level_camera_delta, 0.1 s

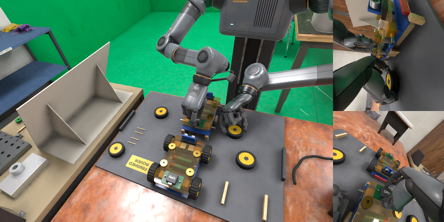R 49 513 471, -5 100 -1, -59 -4 -80, 19, tips 17 21 123, 26 70 125, 6 45 63, -14 43 56. L 193 566 451, 5 75 -66, 98 11 19, 38, tips 16 -8 124, 27 -80 125, 6 -45 63, -14 -43 57. Camera 595, -8 69 72, 99 12 0

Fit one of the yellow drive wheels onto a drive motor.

R500500500500500500503t500497500i500502500m500500500r500500500 L499486499501499500485t503481499i498518497m500500500r500500500
